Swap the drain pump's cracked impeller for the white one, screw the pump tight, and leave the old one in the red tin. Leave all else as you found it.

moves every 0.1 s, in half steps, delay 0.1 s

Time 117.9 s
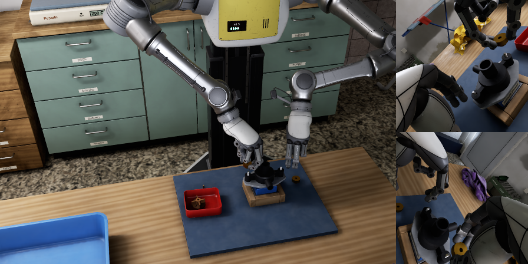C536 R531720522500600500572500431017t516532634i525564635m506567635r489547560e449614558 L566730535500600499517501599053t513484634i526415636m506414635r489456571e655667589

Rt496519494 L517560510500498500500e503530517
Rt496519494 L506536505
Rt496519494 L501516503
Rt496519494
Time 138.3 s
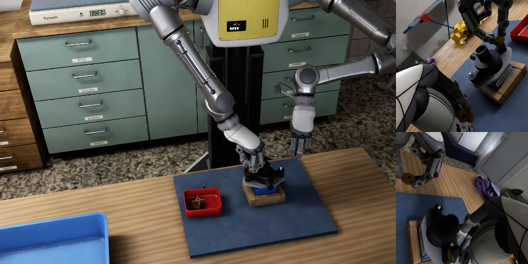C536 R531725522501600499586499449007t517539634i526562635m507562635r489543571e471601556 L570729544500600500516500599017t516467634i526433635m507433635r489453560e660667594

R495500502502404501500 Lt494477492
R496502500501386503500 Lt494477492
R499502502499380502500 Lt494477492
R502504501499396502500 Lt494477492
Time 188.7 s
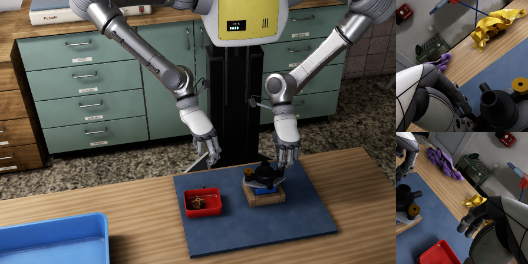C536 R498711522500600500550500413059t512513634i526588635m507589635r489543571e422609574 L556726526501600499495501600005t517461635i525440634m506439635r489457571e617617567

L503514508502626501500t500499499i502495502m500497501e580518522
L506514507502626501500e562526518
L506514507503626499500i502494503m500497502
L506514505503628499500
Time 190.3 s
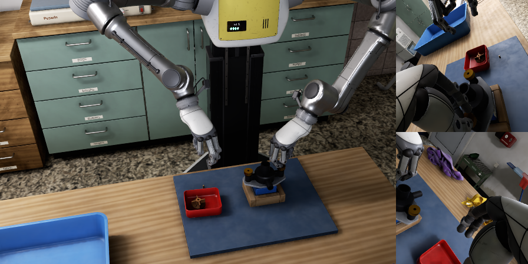C536 R498711522500600500550500413059t512513634i526588635m507589635r489543571e422609575 L556725527499600501577500563006t517461634i525438635m507438635r489457571e634617573

L499498502496378498500e449508481
L501500503499376497500
L502500505499378497500e415516473
L498500504499378497500
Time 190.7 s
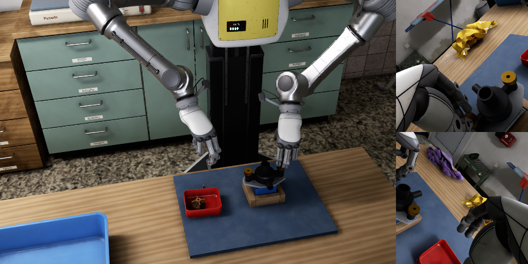C536 R498711522500600500550500413059t512513634i526588635m507589635r489543571e422609574 L556725527498600501498499600006t517461634i525438635m507438635r489457571e625616570

L497500501500378496500e398524478
L497502501500378496500
L496500503500382496500e415538488
L497500505501420498500
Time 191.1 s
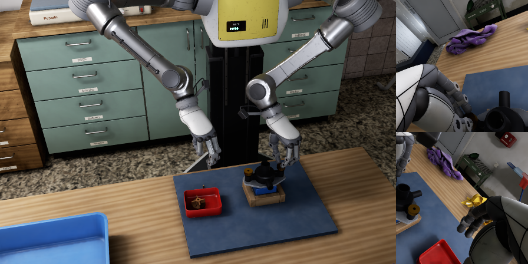C536 R498711522501600500550500413059t512513634i526588635m507589635r489543571e422609574 L556725527499600500422499562006t517461634i525438635m507438635r489457571e607621565

hold
hold
hold
hold
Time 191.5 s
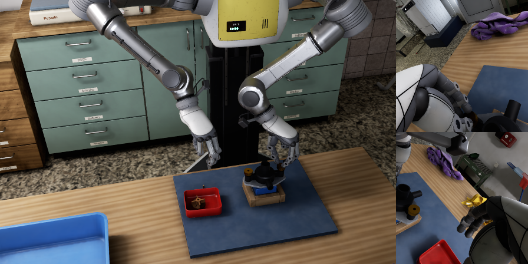C536 R498711522500600500550500413059t512513634i526588635m507589635r489543571e422609574 L556725527500600500409500541006t517461634i525438635m507438635r489457571e600624564

hold
L502500501
L503500499
hold
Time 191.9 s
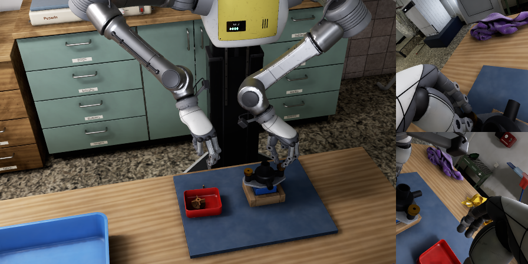C536 R498711522501600500550500413059t512513634i526588635m507589635r489543571e422609574 L555725527500600500409500542006t517461634i525438635m507438635r489457571e600624564

hold
hold
L501506503
L501512503500508500500
L501512503500548500500e517492501
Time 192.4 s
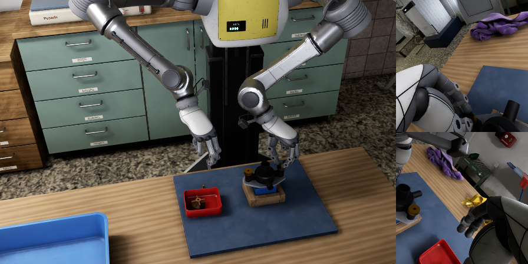C536 R498711522501600500550500413059t512513634i526588635m507589635r489543571e422609574 L556726526500600500409500542006t517461634i525439635m507438635r489457571e600624564

L501512503500594500500i501499501e548478505
L503512504502618501500m500499501e575478509
L504510506502624501500e589486513
L504510506502624501500i501496502m500498502e595490519
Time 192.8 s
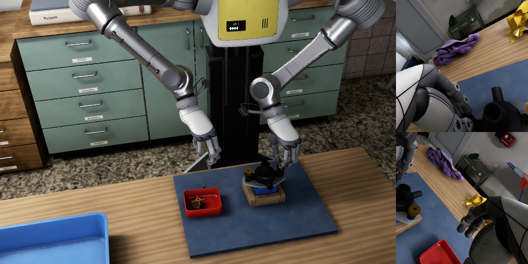C536 R498711522501600500550500413059t512513634i526588635m507589635r489543571e422609574 L556726526501600499454501589005t517461634i525442634m507440634r489457571e608620566

L504510506502626501500t500499500i501494502e595498523
L504510506504624502500m500497502e590506525
L506510507502624501500i502492503m500496502e576514523
L506512505502624501500m500495502
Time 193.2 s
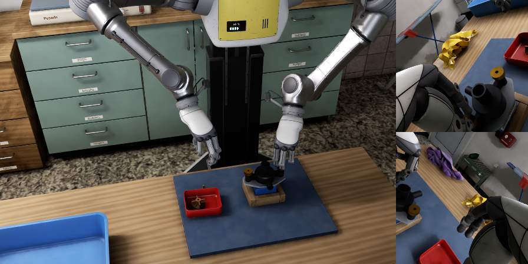C536 R498711522500600500550500413059t512513634i526588635m507589635r489543571e422609574 L555726526500600500542500591004t516462635i525442634m507440634r489457571e627617570

L507512503502624501500i502491503
L507512503502624501500m500495502
L505512503502624501500i502490503
L504514502503624499500
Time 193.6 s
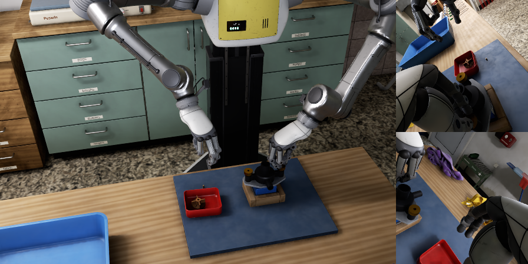C536 R498711522500600500550500413059t512513634i526588635m507589635r489543571e422609574 L556726526500600499597500524006t517461634i525440635m506438635r489457571e634620572

L504512502501616498500i502491502
L504502502501574498500i502491502
L503494504501520498500
L502492505501456498500i501496501
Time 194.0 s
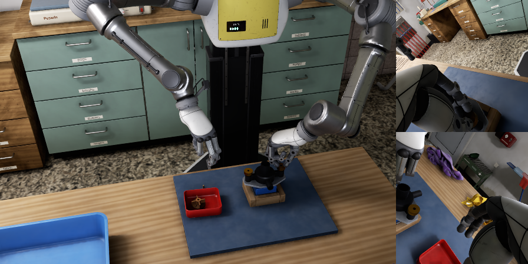C536 R498712522501600500550500413059t512513634i526588635m507589635r489543571e422609574 L556726526500600500592500460009t517461634i527433637m506437636r489457571e623627568

L504492506498406499500i499505499m501498501
L504494506498382499500i499506498m500501499
L500496504499376502500i499505498m500502499
L498498504499376502500
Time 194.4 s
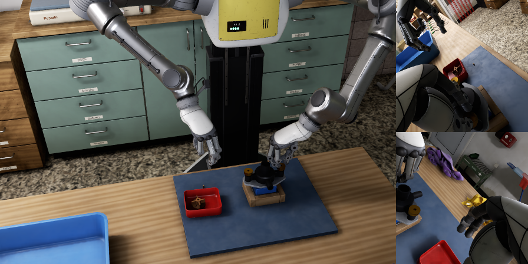C536 R499711522500600500550500413059t512513634i526588635m507589635r489543571e422609575 L556725526501600501597499525008t517461634i526437636m507436636r489457571e632620571

L499498502498376499500
L499498502498376499500m500501500
L499498502498376499500e448508480
L501498503498376499500
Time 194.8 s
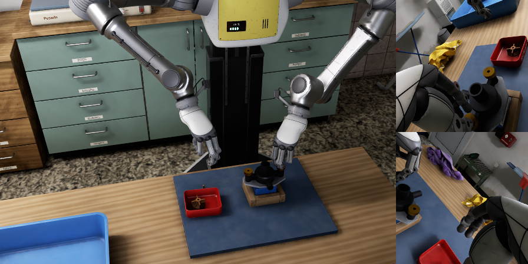C536 R498711522500600500550500413059t512513634i526588635m507589635r489543571e422609575 L555725526499600501540499591007t517461634i526438635m507438636r489457571e630615572

L502500505499378497500
L500500504500378496500e399518474
L499500502500376496500
L498500504499376497500e404532483
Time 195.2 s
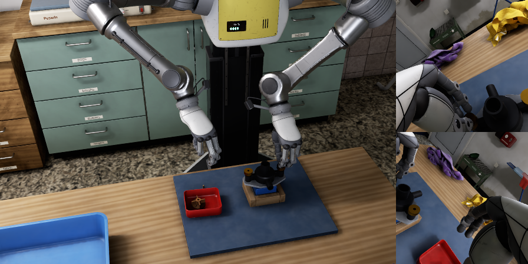C536 R498711522500600500550500413059t512513634i526588635m507589635r489543571e422609574 L556725526498600501454499589007t517461634i526438635m507438636r489457571e616618567

L500502504499384497500
L500508504500428496500
L500516504501480498500
L503514504500544500500e511496501
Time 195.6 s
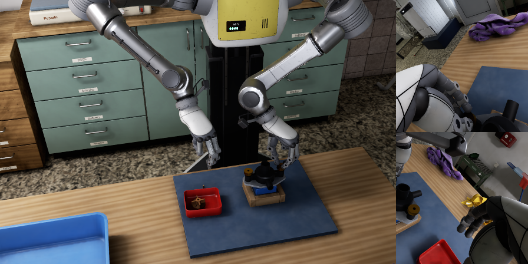C536 R498711522501600500550500413059t512513634i526588635m507589635r489543571e422609574 L556726526500600500410500543006t517461634i526438635m507439635r489457571e601625564

L502512505500594500500e544476505
L502510505500620500500e571478509
L502510505502624501500m501497502e591486514
L505510504502624501500t500501500m501496502e595492519
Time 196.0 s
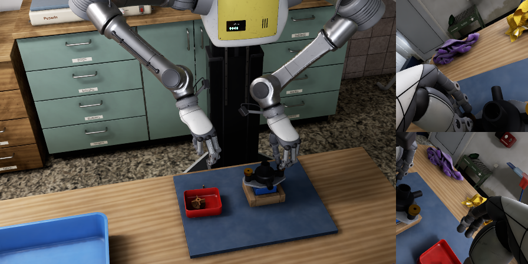C536 R498711522501600500550500413059t512513634i526588635m507589635r489543571e422609574 L555726526500600500455501589005t517460634i526438635m506441634r489457571e609620565

L505510504502624501500m501495503e595498523
L505510504499626502500m500494503e590506525
L505510504499626502500m500493504
L507510503502626501500m500492504
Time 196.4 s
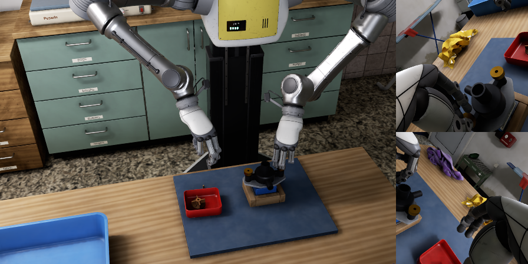C536 R498711522501600500550500413059t512513634i526588635m507589635r489543571e422609574 L555726526500600500541500591005t517461634i526438635m507441633r489457571e627617570

L506510501502624501500
L506510501501624503500t500500501m501491505e510542498
L507510499501624503500m501490505e482552487
L507510499502624501500m501489505e453556478
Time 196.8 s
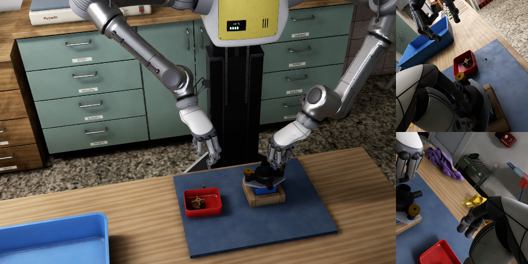C536 R498711522500600500550500413059t512513634i526588635m507589635r489543571e422609574 L555726527500600500597500524005t517461634i526438635m507441634r489457571e634620572

L505510498500616500500m501489505
L503510499502574501500
L500510500503530499500t500503500m501489505
Lm501488506
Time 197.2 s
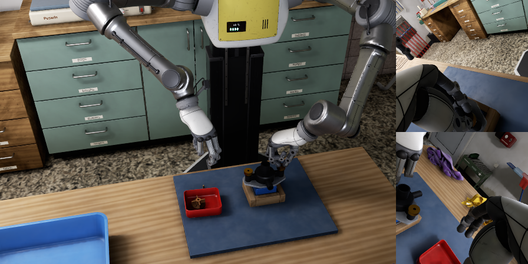C536 R498711522500600500550500413059t512513634i526588635m507589635r489543571e422609574 L556726526500600500592500460004t517459634i526438635m507440634r489457571e624628568

L502510501
L502508501t499503501m500487506
L502500501m500487506
L501492503500492500500
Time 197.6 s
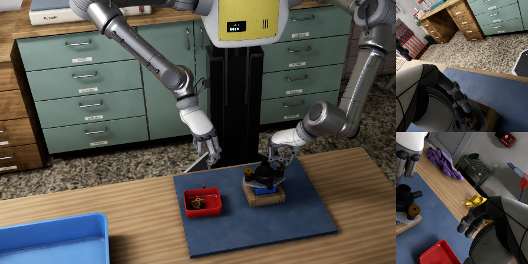C536 R498711522500600500550500413059t512513634i526588635m507589635r489543571e422609575 L556726526500600500591500459007t517462634i526438635m507440634r489457571e623628568

L499492502500450500500t500499500i500501500m500488505
L498496504500406500500
L500496504500382500500m500498500
L498496504498376499500m500499500
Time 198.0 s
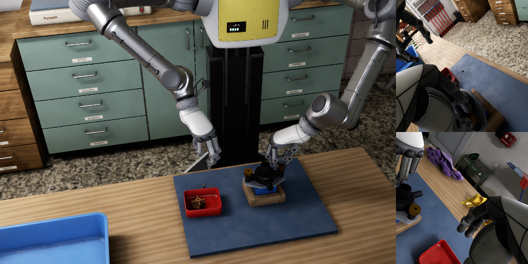C536 R498711522500600500550500413059t512513634i526588635m507589635r489543571e422609575 L556725527500600501600500503010t516462635i526438635m507432639r489457571e630624570

L497498501498376499500m500502499
L499498502497378501500m500507497
L500498504497376501500m500507497
L500498504498376499500e446506479
